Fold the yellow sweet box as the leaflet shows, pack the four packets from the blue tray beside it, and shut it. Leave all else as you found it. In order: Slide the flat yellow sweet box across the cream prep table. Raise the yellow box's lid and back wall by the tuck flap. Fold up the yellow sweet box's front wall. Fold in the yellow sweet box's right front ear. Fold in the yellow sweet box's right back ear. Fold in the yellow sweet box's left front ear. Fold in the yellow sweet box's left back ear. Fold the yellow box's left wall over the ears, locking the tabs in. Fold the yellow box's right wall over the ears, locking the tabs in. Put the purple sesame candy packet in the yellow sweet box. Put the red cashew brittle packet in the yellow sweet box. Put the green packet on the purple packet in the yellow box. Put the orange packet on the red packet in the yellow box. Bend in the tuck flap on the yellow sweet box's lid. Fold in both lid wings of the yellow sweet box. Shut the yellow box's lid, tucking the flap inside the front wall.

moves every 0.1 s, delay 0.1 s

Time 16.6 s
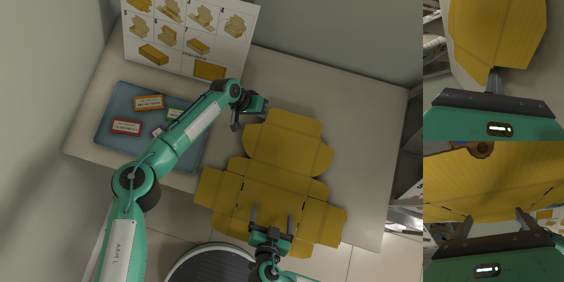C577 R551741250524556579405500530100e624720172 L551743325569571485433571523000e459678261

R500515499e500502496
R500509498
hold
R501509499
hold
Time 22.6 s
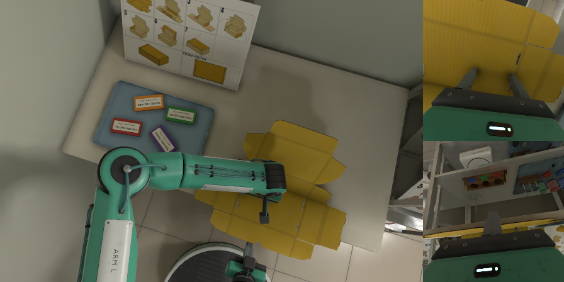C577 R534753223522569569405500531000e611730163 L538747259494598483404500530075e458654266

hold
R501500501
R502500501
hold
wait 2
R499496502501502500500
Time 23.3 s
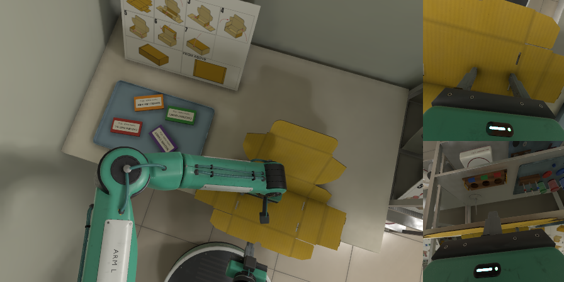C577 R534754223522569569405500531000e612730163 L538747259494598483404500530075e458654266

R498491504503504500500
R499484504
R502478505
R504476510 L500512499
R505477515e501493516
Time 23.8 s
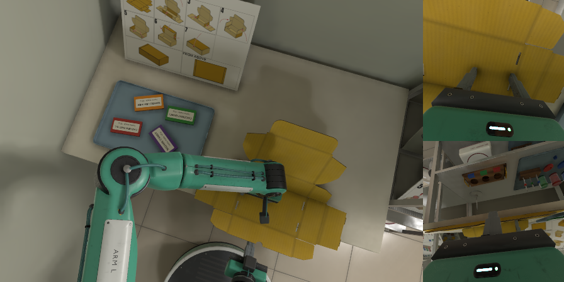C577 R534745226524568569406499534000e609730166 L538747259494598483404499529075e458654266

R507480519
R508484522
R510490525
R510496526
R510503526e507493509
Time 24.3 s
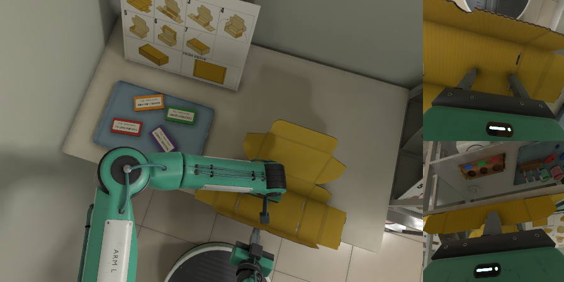C577 R538739235524568569406499534000e610727172 L538747259494598483404500529075e458654266

R509507523e507493507
R508510518
R505508511
R501499498
R498492487
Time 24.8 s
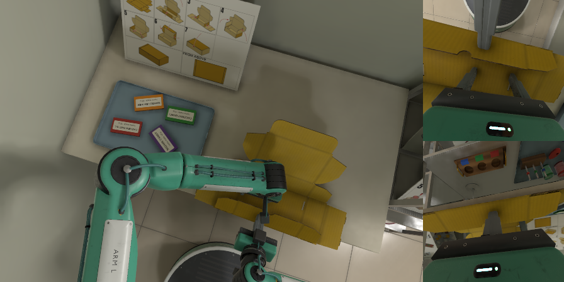C577 R540741243524568570406499534000e612725174 L538747259494598484404500529075e458654266

R497493474
R501498464499500501500e506505486
R518501461494498507500e527500473
R536502462489496513500e550492459
R549502465484495518500e568479450
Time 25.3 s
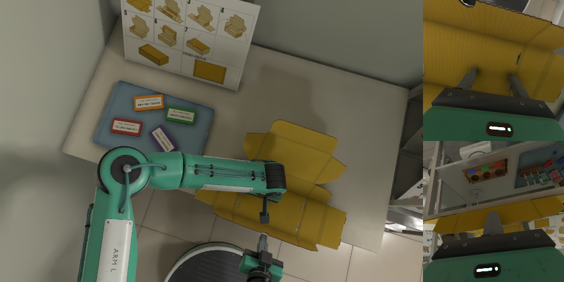C577 R545739226518573566405494532000e617726166 L538747259494598483404500529075e458654267

R554500468482494522500e576463445
R549501475481493524500e567458440
R542504482479492525500e554455446
R534504489481493523500
R524504495486496518500
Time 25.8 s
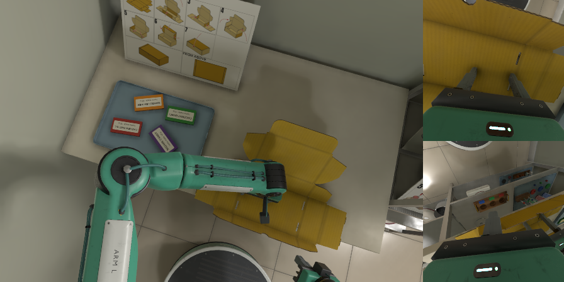C577 R571741212472590532411463527000e656703133 L538747259494598483404500529075e458654266

R515503499491498511500
R506502500496499505500
hold
hold
hold
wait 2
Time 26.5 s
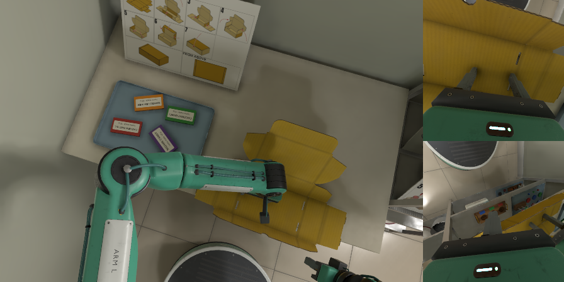C577 R575742211462589524415456529000e660698130 L538747259494598483404499529075e458654266

R499500501
hold
R499501500
hold
hold
R502498506
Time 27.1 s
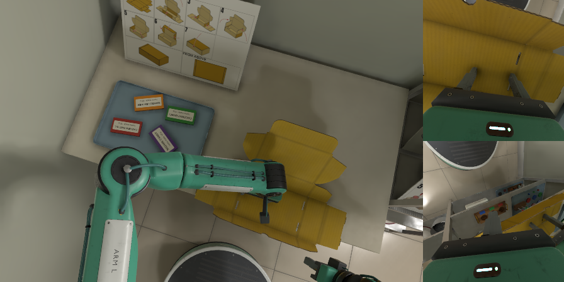C577 R575742211462589524415456529000e660698130 L538747259494598483404499529075e458654266

R505496513500499500500
R509496520
R511497527
R510497530
R506497532
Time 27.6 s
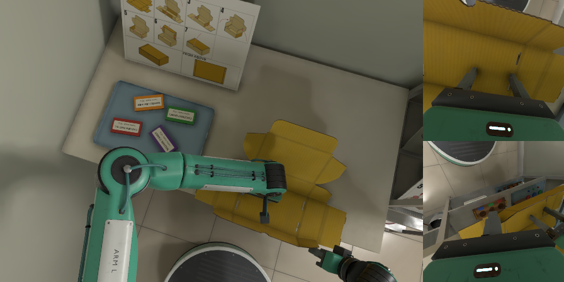C577 R580741223462589524415456528000e659699138 L538747259494598483404499529075e458654266

R497497531
R488498529
R478500523
R471502516
R468504508
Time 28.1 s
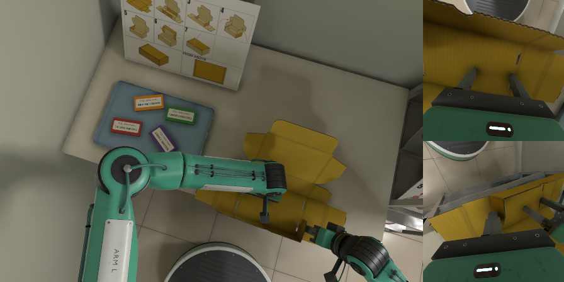C577 R572740236462589524415456528000e651705152 L538747259494598483404499529075e458654266

R468507500
R473508495
R481508492
R490505494
R497501497
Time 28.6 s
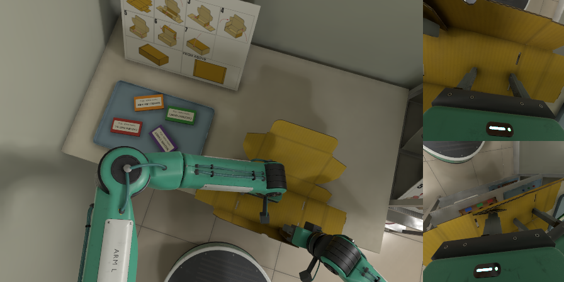C577 R560744234462589524415456528000e645711156 L538747259494598483404500529075e458654266

R509491501
R519480504
R524469506
R525464507e518478505
R528470508502501497500
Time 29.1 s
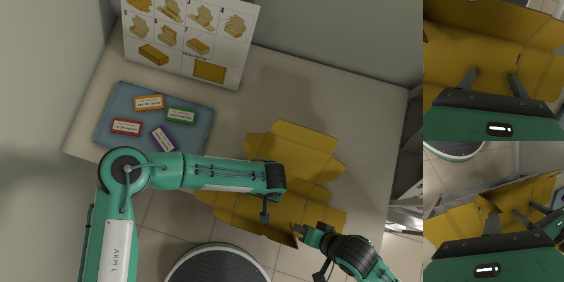C577 R569732236462589524415456528000e651704156 L538747259494598483404500529075e458654266

R533480511504502493500
R544494516507503488500
R554507521509504484500
R553521527508504484500
R544530534506503487500
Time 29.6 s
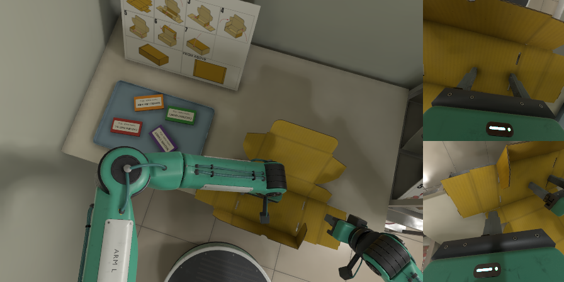C577 R594731246484591537408473528000e658696153 L538747259494598484404499529075e458654266

R533533545504502491500
R523530551503501495500
R506522541503500500500
R491513526503500504500
R483506514502499504500
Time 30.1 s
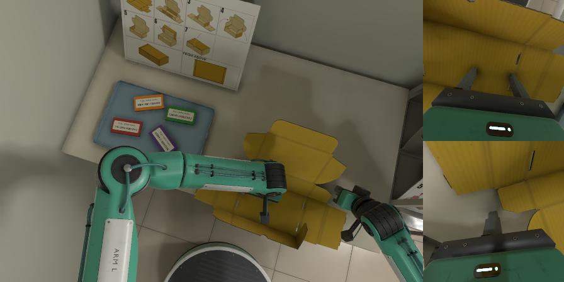C577 R602745267490590543407476528000e651701162 L538747259494598483404499529075e458654266

R483502508501499503500e493503509
R489500505
R496500502
R499501500
hold
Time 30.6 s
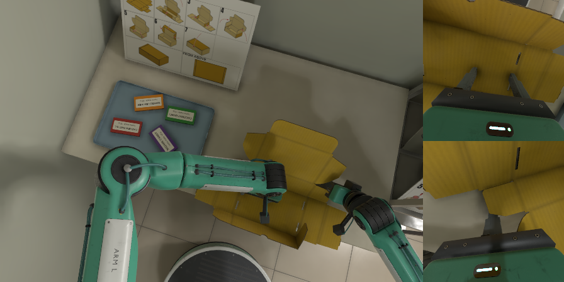C577 R598745270487589543408473527000e649702164 L538747259494598483404500529075e458653266

hold
hold
R496499495
R493498489501500500500
R492495481
R491493473500500501500
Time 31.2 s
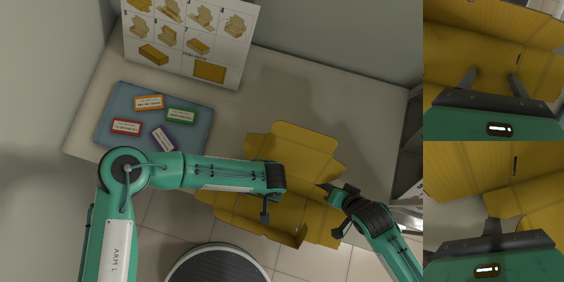C577 R596744265487589544408473527000e651702161 L538747259494598483404500529075e458653266

R489493470499500503500
R488493470497499505500
R483494473496498507500
R477495478496497509500
R472495489495497510500
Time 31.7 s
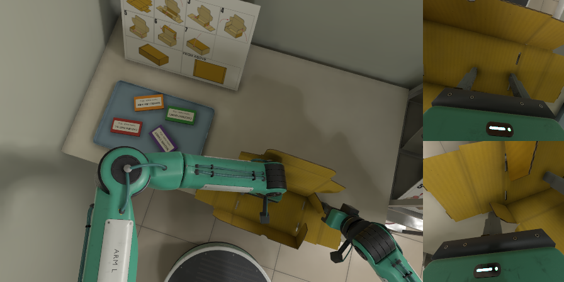C577 R587740250476589540410464526000e654702153 L538747259494598483404500529075e458653266

R470496501495497510500
R469498511497498507500
R471502516498499504500e484508524
R475508519
R481512520
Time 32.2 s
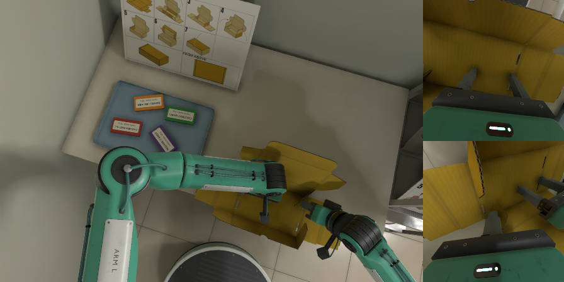C577 R572741255466588534414456526000e646707163 L538747259494598483404500529075e458653266

R489511517
R496506511
R501499503
R506491497
R512479490
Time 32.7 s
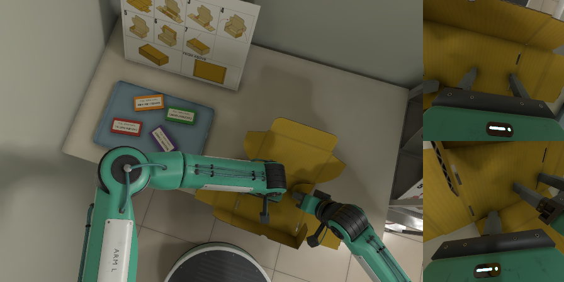C577 R569743260466588534414456526000e642708167 L538747259494598483404500529075e458653266

R516469483
R516465476
R511468471500500499510
R497482474501502491507
R481497480503504483526
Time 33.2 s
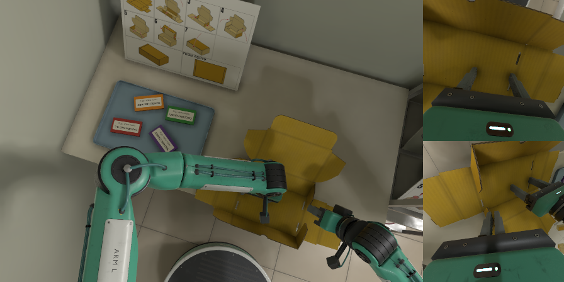C577 R575727247471589535412461527009e651701161 L538747259494598484404499529075e457654266

R469504488504505478500
R466509495504505477540
R473526503502505478526
R482542508499504481515e466513528
R491542506499502489500e480509512
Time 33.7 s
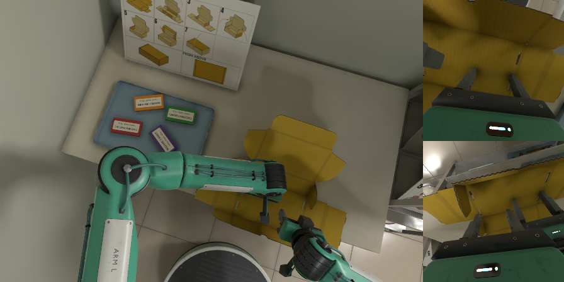C577 R562735245508591541406493533067e638707175 L538747259494598483404500529075e458654266

R498532502500501496500
R501523499
R500516499
R500513500
hold
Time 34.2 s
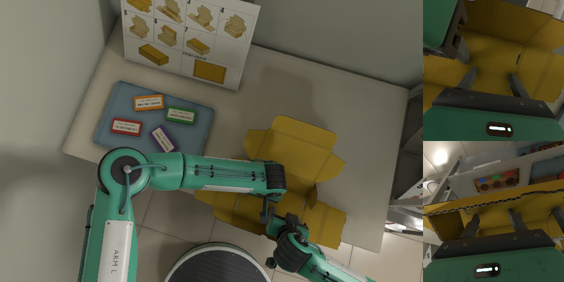C577 R561746246515590542406500534068e632711177 L538747259495599484404500529075e458654266

hold
R500513498498498501500 L498512495499499500500
R499513495498497501500 L497512491499498500500
R499513493498496501500 L496512488499497500500
R498513491498495500500 L494511486498496500500
L493507487
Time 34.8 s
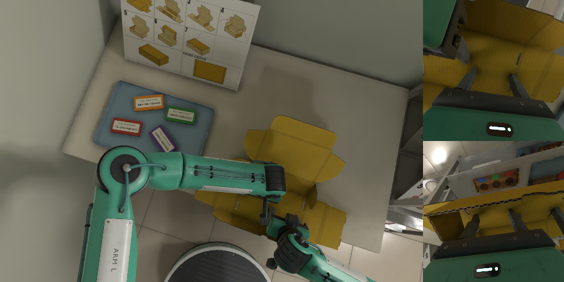C577 R560746245514589543405499532068e633711176 L538747258495599486404500527075e456653267

L492500491497499500500
L490485494498500496500
L487468495501500491477
L484455489504501486500e451474496
L480454480506501483460
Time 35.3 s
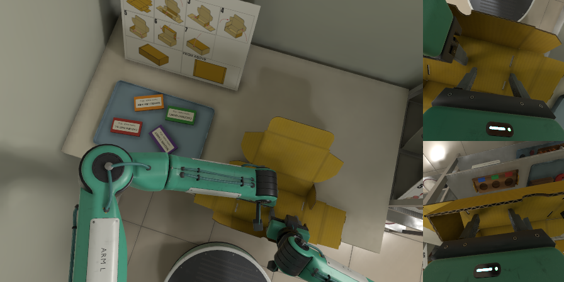C577 R560746245513589544404500530068e633711176 L533738255505599487404508526065e441647266

L472470470505501482469
L464488463504501482475
L455501458503500482500
L453509458503499483490e424517458
L465521474502499489500
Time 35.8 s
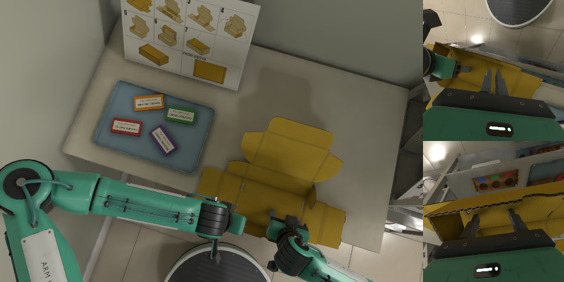C577 R560746245513589544404500530068e633711176 L517728239535594495411535529010e411647255

L482529494500500496500
L493530503499500499500
L498524504
L499514501
hold
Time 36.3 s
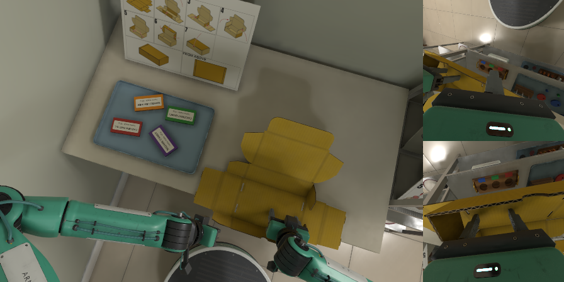C577 R560746244513589543405500530068e633711176 L506742233545589496415544529000e397656245

hold
L501499500
hold
hold
hold
L501499500
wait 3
L502500505
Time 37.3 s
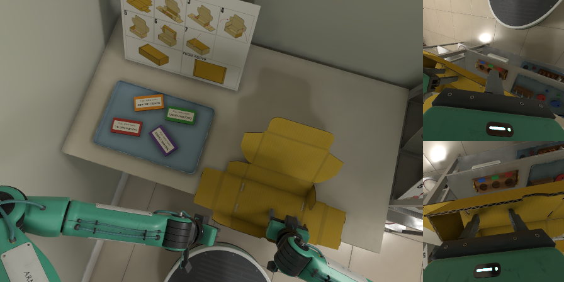C577 R560746244513589543405500530068e633711176 L506742233545589496415544529000e397656245

L504500512501501500500
L506500521
L507499528e511490509
L510497530
L515495528
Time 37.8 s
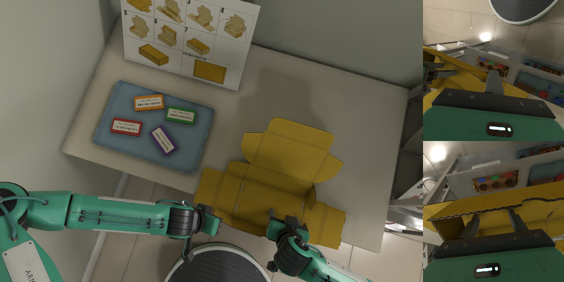C577 R560746244513589543405500530068e633711176 L508742242545589496415544530000e400654248

L522495521
L528496514
L531497503
L532500494500500500500e530505515
L530504486e531509513
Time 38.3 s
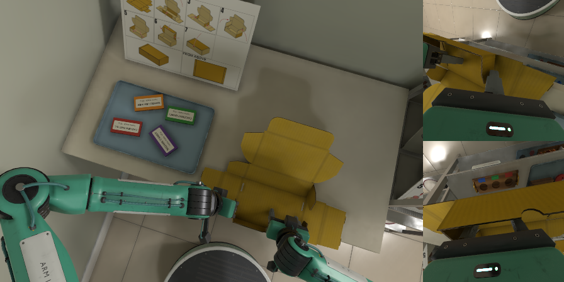C577 R560746244513589543405500530068e633711176 L522740251545589496415544530000e415653257

L526508481e527512510
L518509480
L510509482
L504506489
L500501496
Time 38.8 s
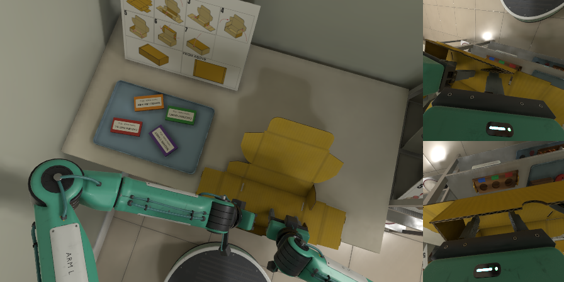C577 R560746244513589543405500530068e633711176 L532744242545589496415544530000e424659260

L493489505
L487477512
L484468517
L485464520
L484471526504499502500e482475494
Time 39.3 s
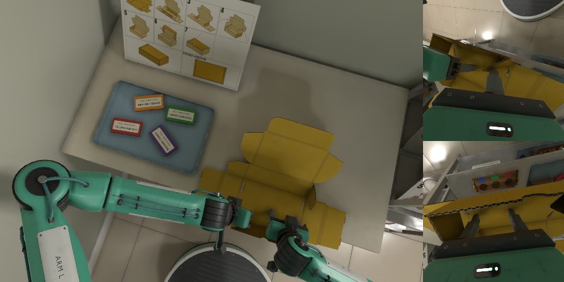C577 R560746244513589543405500530068e633711176 L527734247545589497415544530000e415650257

L480482532508498504500e485480494
L474496542513497506500e485489493
Re500503498 L471507550517496507500e488496494
L476520553516496507500e499503499
L486530553513497506500e510510505
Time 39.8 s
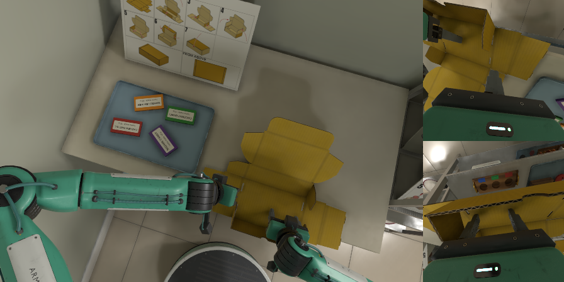C577 R560746244513589543405500530068e633711176 L515729267538591515411531533000e408644254

L501533555509498504500e523515511
L514529554505499502500e533514515
L521521535502500499500
L523512513500501496500
L522505500499501496500
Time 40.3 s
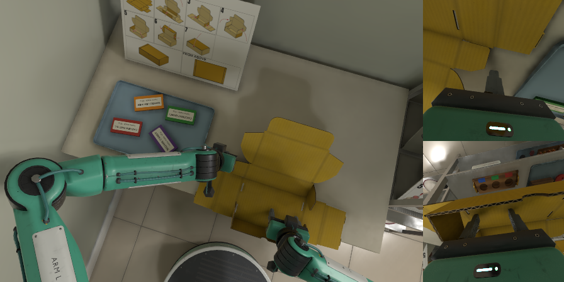C577 R560746244513589543405500530068e633711176 L517745294533590528409522534000e421651260

L519502495499500497500
L511501497500500498500
hold
hold
hold
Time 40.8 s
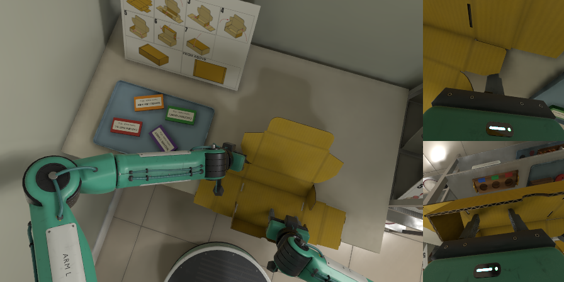C577 R560746244513589543405500530068e633711176 L524746293537589527410526535000e424653261

hold
hold
L500500499
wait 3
L500500493
L499499486
L494496479499499500500
L490494471498500499500e485498494
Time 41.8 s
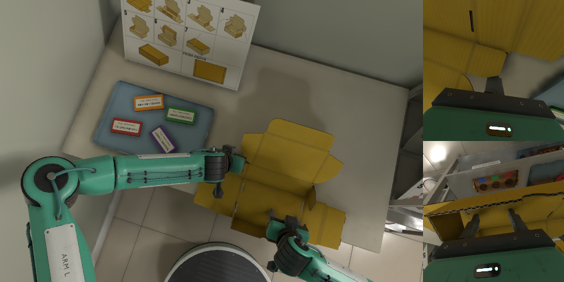C577 R560746244513589543405500530068e633711176 L523745290537589528410527534000e421653259

L489493468497501498500e483496493
L491491468496501498500e483495493
L497492466493502497500e486497494
L504493467491503496500e493497497
L515493475490503495500
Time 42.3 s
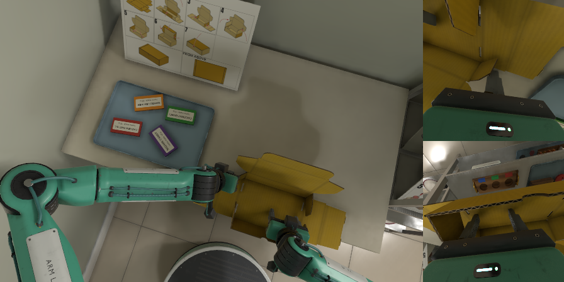C577 R560746244513589543405500530068e633711176 L519741272541589519412534533000e413651256

L526493484490503495500
L532496491493502496500
L534501495496501498500
L532508500e530508511
L528513504e530507510
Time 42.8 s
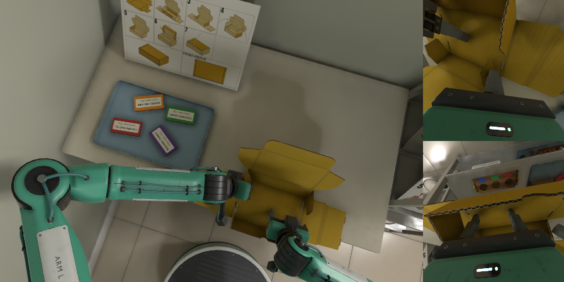C577 R560746244513589543405500530068e633711176 L532739266547588506416543531000e421653260

L519512504
L510507504
L500497503
L492488502
L484476501
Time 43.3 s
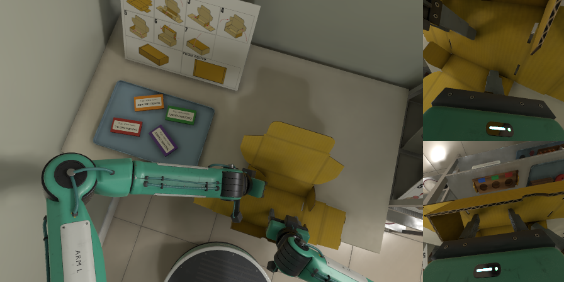C577 R560746244513589543405500530068e633711176 L540743268547588506416543531000e430655262

L478468497
L473466489e470478490
L470472479501500500500
R500508497 L459487475509498502500
R500500498496498501500 L448502476517496503500
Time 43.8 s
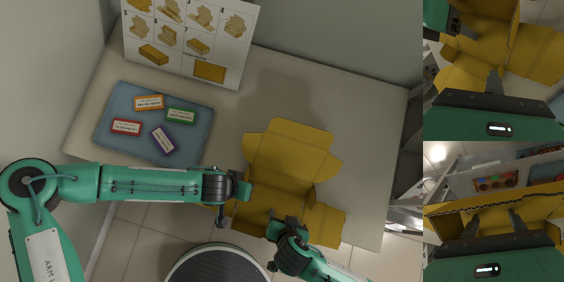C577 R560746244513589543405500530068e633711176 L528728264548588507416544532000e415646258

R497484501491490499500 L449511476521494501500
R495465505487482497500 L454515476523494500500
R497459506486477496500 L460519477523494499500
R502469503487473496500e508469524 L468525480523495498500
R506477501488470497500 L473529482523495498500
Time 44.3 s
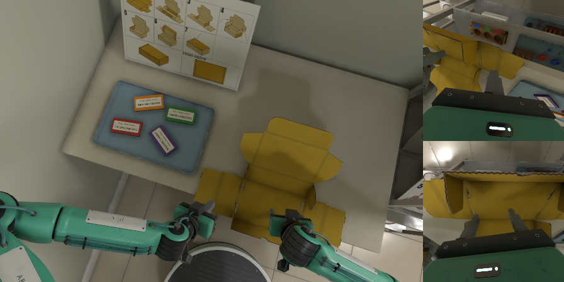C577 R559735246508595530400507506068e634703185 L502733251544579543412529537000e392658241

R510481500488467497512 L480532487518496498500e496532484
R513484498487461496500 L489536495510498499500e504524494
R520489496488457497525 L498532504e508517501
R530494494492455500500 L503522511501500500500e508510504
R533497492496456503511 L504511514e507502506
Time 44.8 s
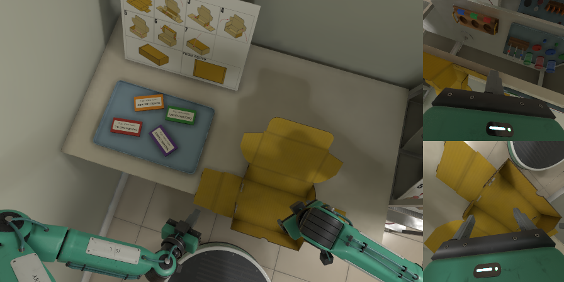C577 R566725246501600509426506433093e645685189 L493752248543563564410522539000e390675234

R528499492497459504500 L505504513
R518503494498470502506 L504501509
R507508498499487501500
R501509499500497500500
hold
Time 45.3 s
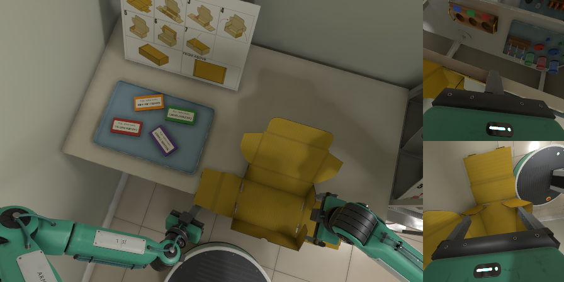C577 R577727244493600502470500405110e652682183 L494754253543563564410522538000e392674235

hold
hold
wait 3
R500499498
hold
hold
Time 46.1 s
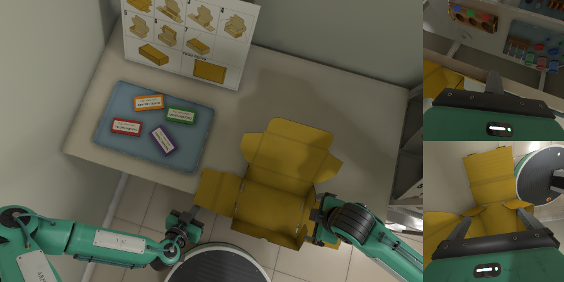C577 R577728243493600503469500405110e652682183 L494754253543563564410522539000e392674235

hold
R501502499
R501505499
R501507498499499500500
R500507498499499500495
R496505496
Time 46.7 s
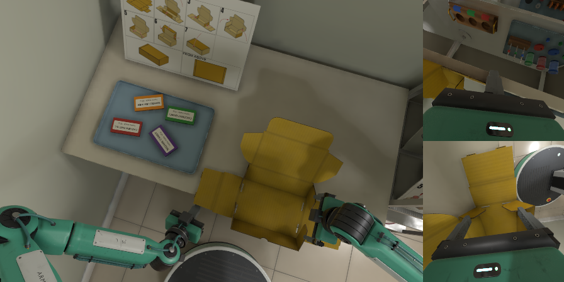C577 R577730243493600502470500405110e652682182 L494754253543563564410522539000e392674235

R493505494500500500487 L500500500
R493506496
R493507498499500500477
R493509499
R492509500500500500480
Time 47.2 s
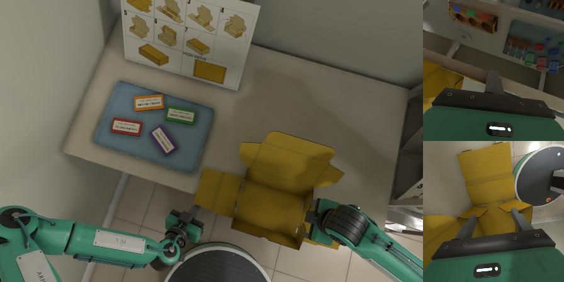C577 R574731242494600502470500405068e650684184 L494755253543563564410522539000e392674235

R491511500
R491510501500500500490
R491511501
R492509501500500500497
R495509499
